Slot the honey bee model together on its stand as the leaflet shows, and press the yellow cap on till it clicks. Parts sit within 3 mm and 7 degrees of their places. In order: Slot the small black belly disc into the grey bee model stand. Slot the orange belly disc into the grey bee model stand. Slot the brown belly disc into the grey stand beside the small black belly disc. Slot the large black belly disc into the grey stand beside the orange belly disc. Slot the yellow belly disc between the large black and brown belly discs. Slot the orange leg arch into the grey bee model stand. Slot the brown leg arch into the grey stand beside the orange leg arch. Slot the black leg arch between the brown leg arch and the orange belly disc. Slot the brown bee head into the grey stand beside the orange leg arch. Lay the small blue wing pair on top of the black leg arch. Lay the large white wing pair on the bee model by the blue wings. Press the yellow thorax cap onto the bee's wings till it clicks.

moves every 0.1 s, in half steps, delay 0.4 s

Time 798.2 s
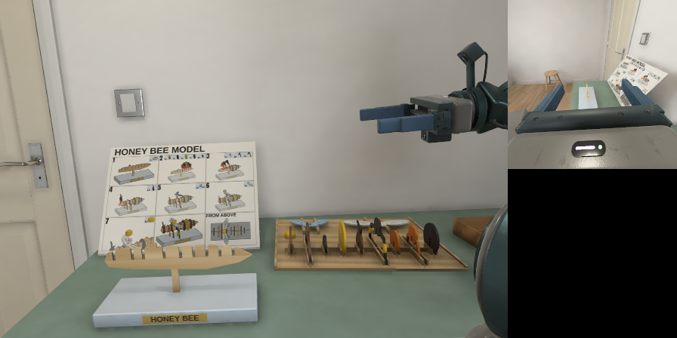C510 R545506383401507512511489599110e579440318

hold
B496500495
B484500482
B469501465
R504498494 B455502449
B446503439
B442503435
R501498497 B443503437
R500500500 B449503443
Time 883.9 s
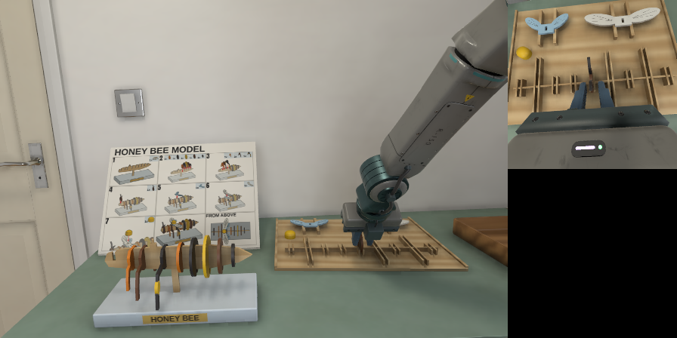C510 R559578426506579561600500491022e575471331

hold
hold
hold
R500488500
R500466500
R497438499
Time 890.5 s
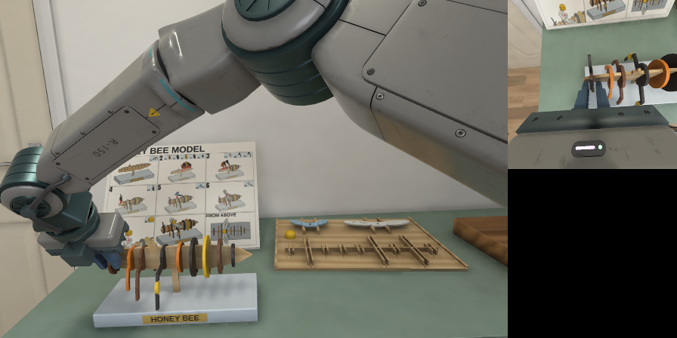C510 R432564385500578562600500499013e507484319

R557452522491476493500
R579474531488470490500
R584494533488468490523
R582508534486466490500
R584510532485466488500
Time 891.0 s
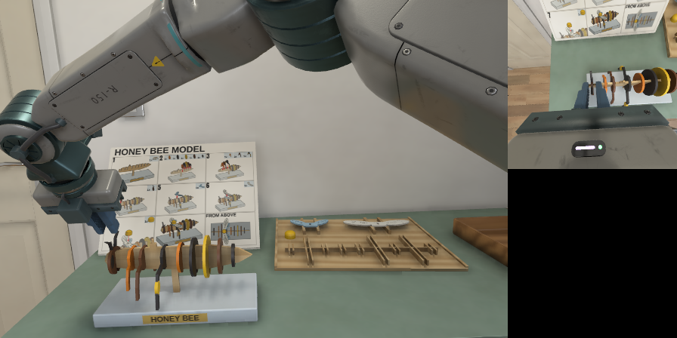C510 R434546386499579561600499503013e512476318

R584510532487466488500
R583510530488466490500
R586512531486466490500
R586512533485466488500
R586512531487466488500
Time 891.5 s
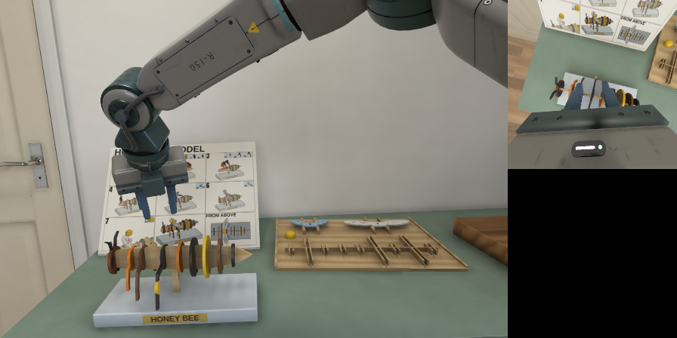C510 R456544394491586550594491532036e534468325

R585510529488466490500
R587510530486466490500
R588510532485466488500
R586512531487466488500
R586510531488466490500
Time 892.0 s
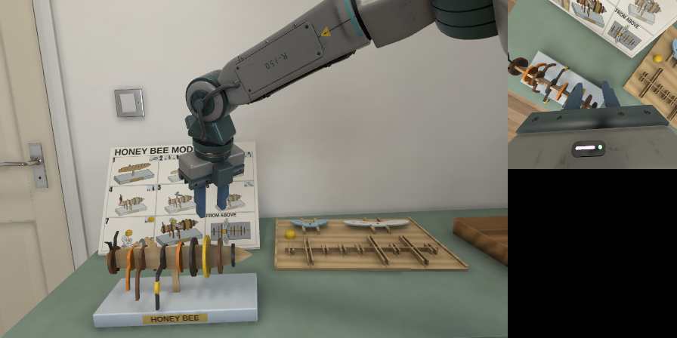C510 R478547403487592536578487561036e553470331

R587510530488466490500
R590512531487466488500
R587514530487466488500
R587518530487468488500
R587530530488468490500
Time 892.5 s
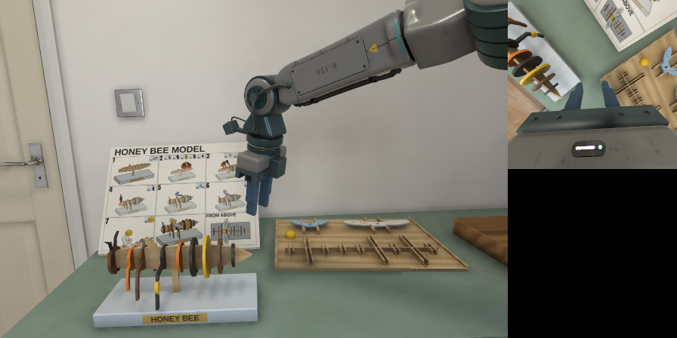C510 R501550411488597521554488583036e568478337

R585544529488468490500
R571562526490472491500
R551572518493480492500
R529566509496488495500
R512548504
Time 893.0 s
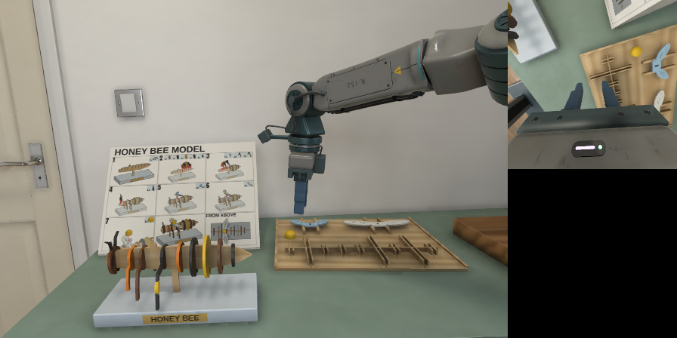C510 R525554419495600507525495597036e575488342

R503524501
hold
hold
hold
R503500501 B504500501
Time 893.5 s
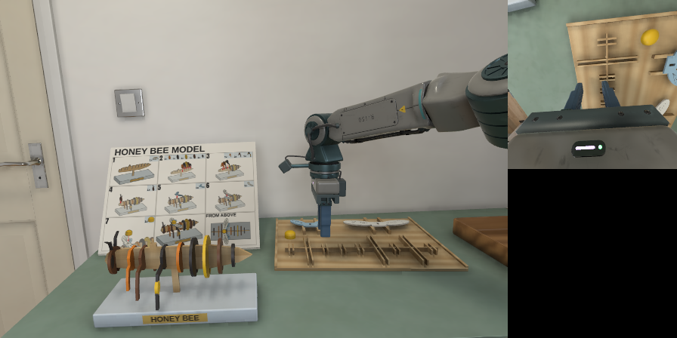C510 R536570423499600500509500600036e577500346

B514500501
B529500499
R499502503 B544500495
B554499492
B559499494
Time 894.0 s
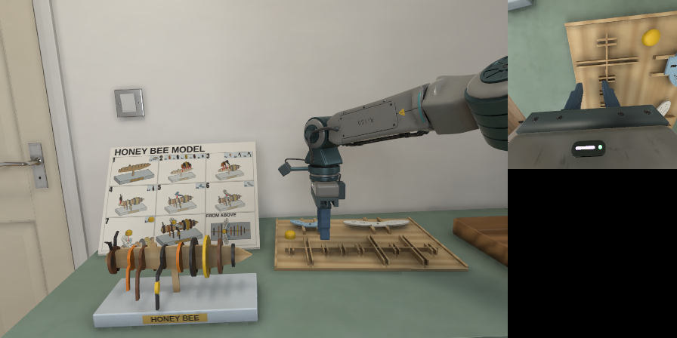C510 R536571424500600500509500600036e577500347

B559499495
B554499497
B545499497
B533499498
B518499499
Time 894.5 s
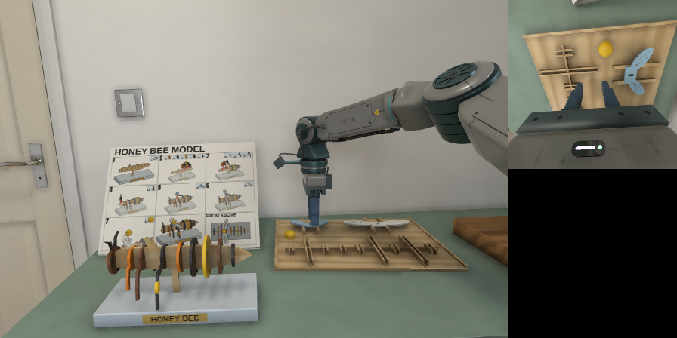C510 R535571450500600500509500600036e576500370

hold
hold
hold
hold
hold
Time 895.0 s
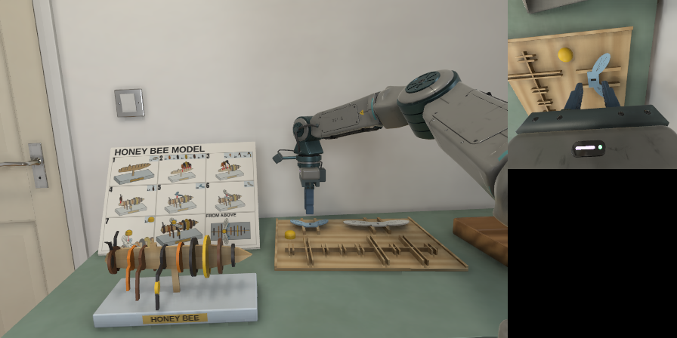C510 R536571468500600500509500600036e576500391

hold
hold
hold
hold
R500502500 B500500500
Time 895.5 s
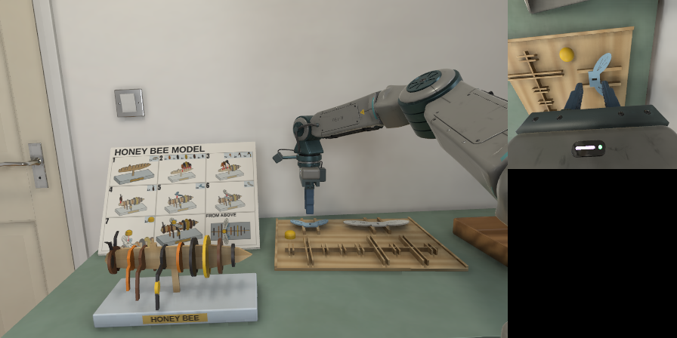C510 R536571467500600500509500600036e576500391

R503512503502500499500
R508526505
R508538505501500497500
R505544502
R500538500
R502528499
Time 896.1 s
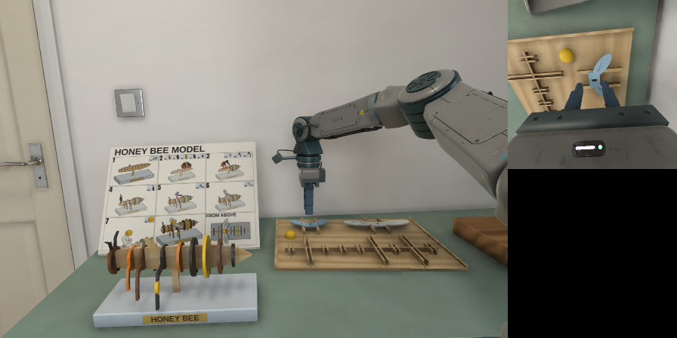C510 R536572468500600501509499600036e576500391

R502514499
R500506500
hold
R500500500500500500484
hold
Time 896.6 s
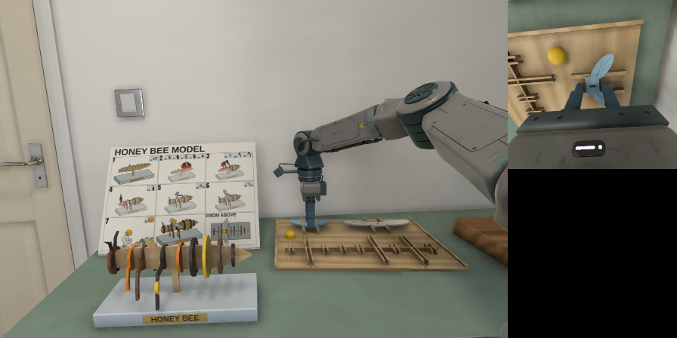C510 R537582468501600501509499600036e577505392

hold
hold
R500496500
R500476500500500500490
R498450501
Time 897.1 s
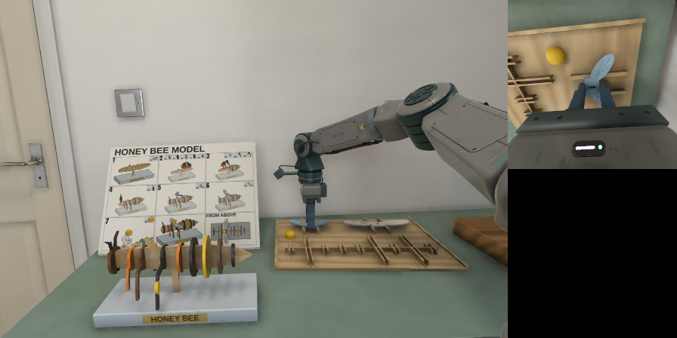C510 R537582468501600501509499600025e577505392

R494420496500502500500
R487400488500506500500
R475396477500512500500
R464404464500518500500
R446420451500526500500
R436436440500532500500
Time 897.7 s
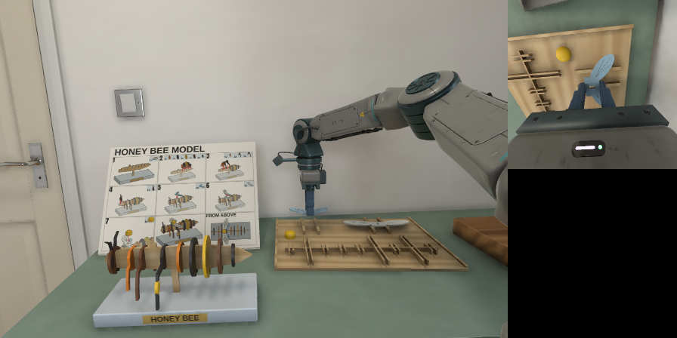C510 R536570468501600501510499599025e576501391

R428458435498534501500
R424474432498536501500
R424486430498538501500
R423494428500538500500
R426498429500538500500
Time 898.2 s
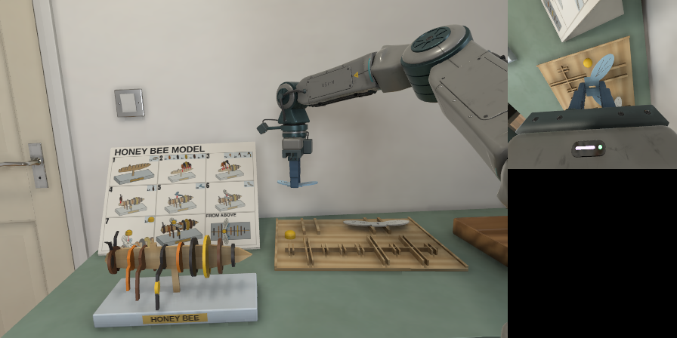C510 R523549456501600502532498595025e574484385

R424500430498538501500
R424500430498538501500
R424500430500536500500
R424498430500536500500
R424498430500538500500
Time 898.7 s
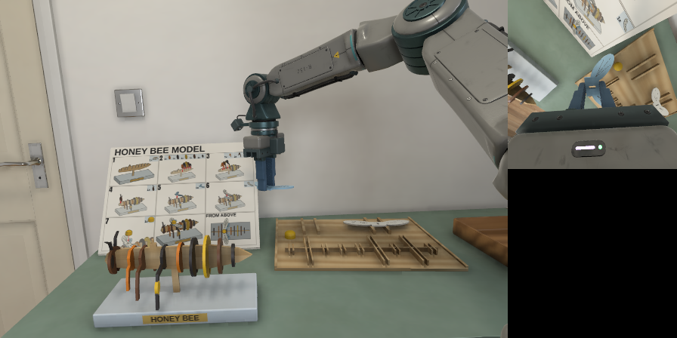C510 R503546437501600501562498578025e567474379

R424500430500538500500
R424498430501538502500
R423498428498538501500
R424498430500536500500
R424500430500536500500
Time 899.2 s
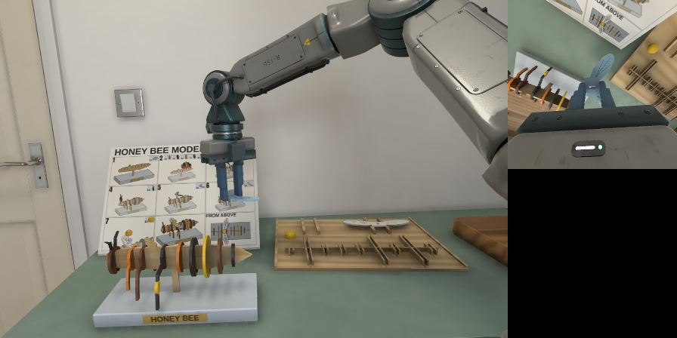C510 R483546418501600501585499552025e555467373

R426500429500536500500
R429506434500536500500
R436512440500532500500
R455522459501522502500
R477528478501512502500
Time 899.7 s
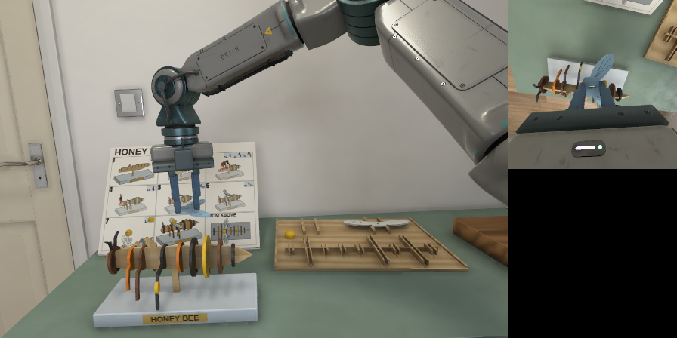C510 R462546400500600501598499521025e541464368

R494520494
hold
R499500498
hold
hold
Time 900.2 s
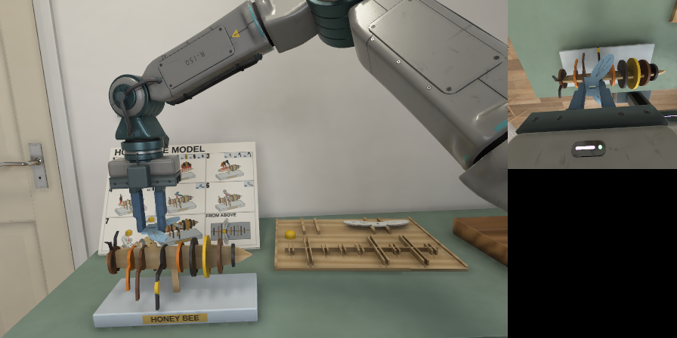C510 R450551388500600501600500500025e530465364

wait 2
R502502499504500499500
R502502499506500500500
R501504497509500501500
R502506499508500499500
R500510500506500500500
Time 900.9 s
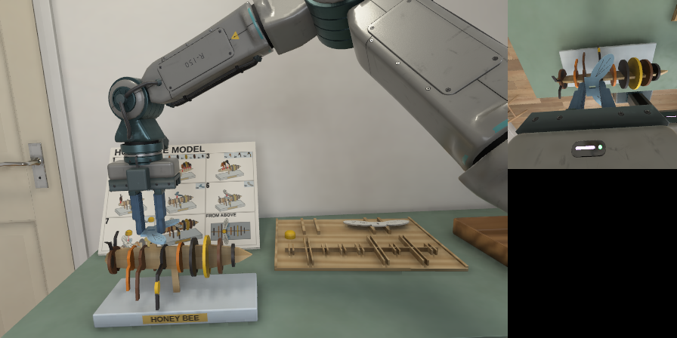C510 R450552388500600501600500500025e529465364

R500514500
R502514499
R502512499
R500508500
hold
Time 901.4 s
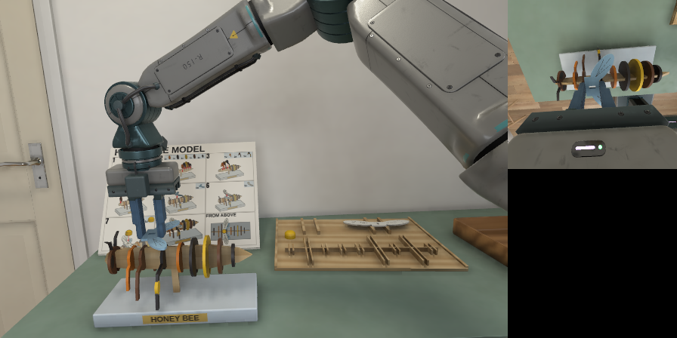C510 R450554388500600507600500500025e529464362

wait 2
R500500500
R499502498
R499506498
R501508497
R502510499491500499500
R500512500485500499500
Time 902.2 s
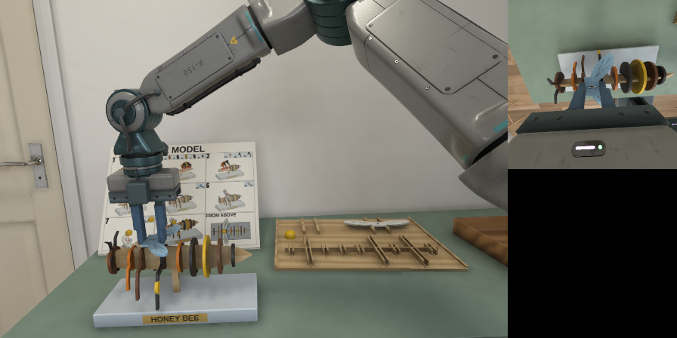C510 R450556388500600507600500500025e528464363

R500510500487500500500
hold
hold
hold
hold
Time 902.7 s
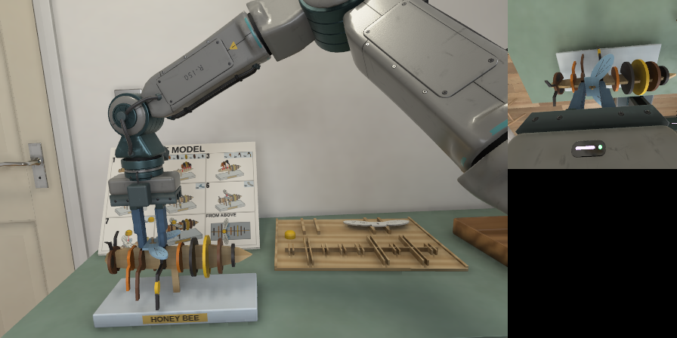C510 R450558388500600502600500500025e528467365

hold
R500500500500500500514
R500500500500500500510
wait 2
R500490500
R500472500
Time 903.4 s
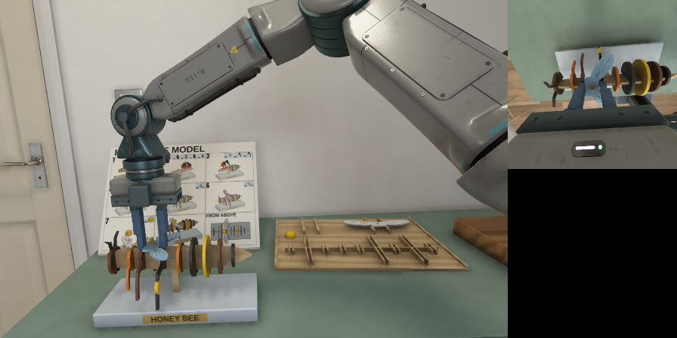C510 R450558388500600500600500500039e528467366

R519456510500496500500
R548452527500486500500
R574462541500476500500
R589482551500472500500
R594498553500470500500
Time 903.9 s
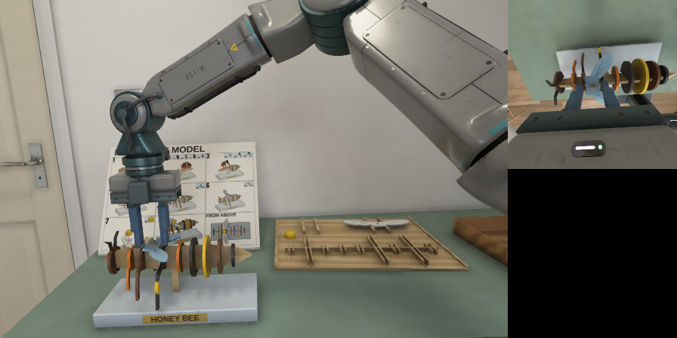C510 R450556388500600500600500500035e529467365

R596506555500470500500
R596506555500470500500
R596506555498470501500
R596508555500470500500
R596508555500470500500
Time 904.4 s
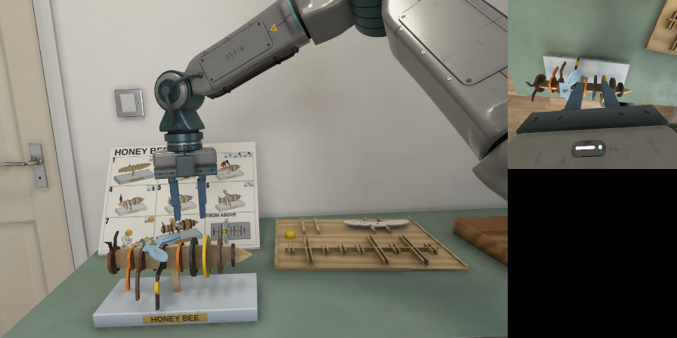C510 R469549399500600501598500520035e545461366

R596506553500470500500
R596508555500470500500
R596508555500470500500
R596508555500470500500
R596506555500470500500
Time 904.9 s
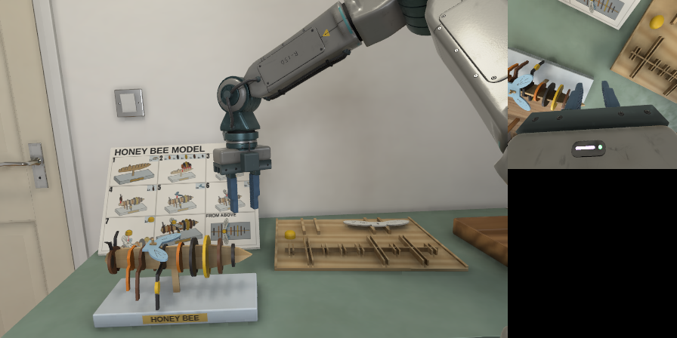C510 R494551413500600501588500547035e563461368

R596508555500470500500
R596508555500470500500
R596508555500470500500
R596508553500470500500
R596508553502470499500
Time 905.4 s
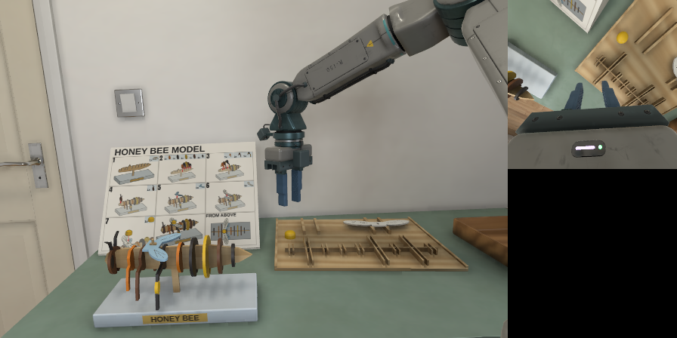C510 R520552427500600500572500569035e580466370

R596508553502470499500
R596508555500468500500
R594510555500468500500
R596512553500470500500
R592522550502472499500
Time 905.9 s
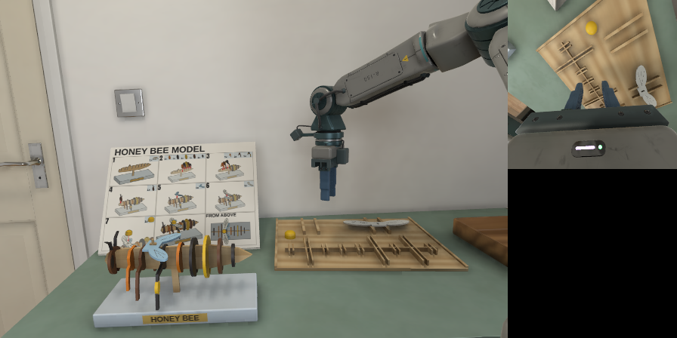C510 R546554442500600500550500587035e593474372

R589536551502472499500
R576552545500476500500
R556568533500482500500
R537568519501488497500
R518554508
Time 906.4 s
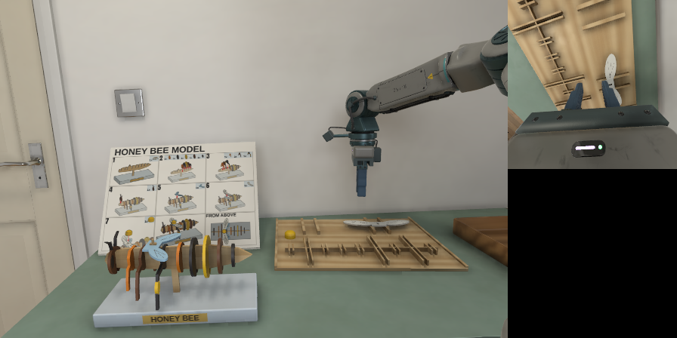C510 R571558456500600500524500597035e602485376

R505534502502498499500
hold
R500502500
hold
hold
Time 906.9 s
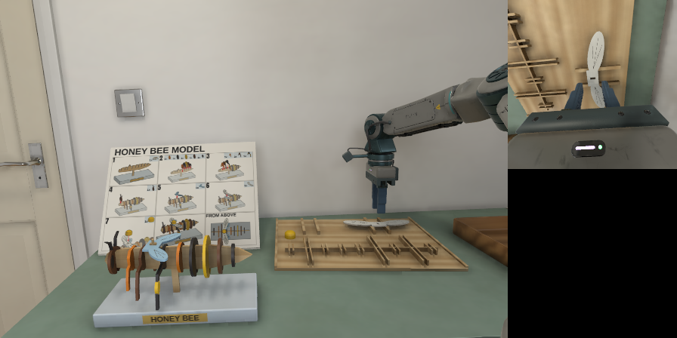C510 R584573464500600500510500600035e605498381

hold
R500516500
R500532500502500499500
R500536500
R500528500
R500518500
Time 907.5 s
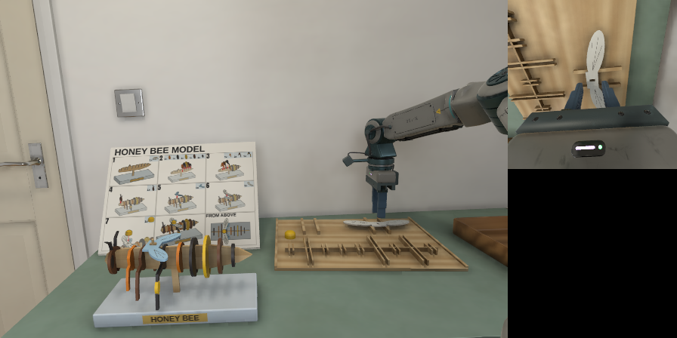C510 R584575464500600500509500600035e605499381

hold
hold
R500500500500500500485
R500500500
hold
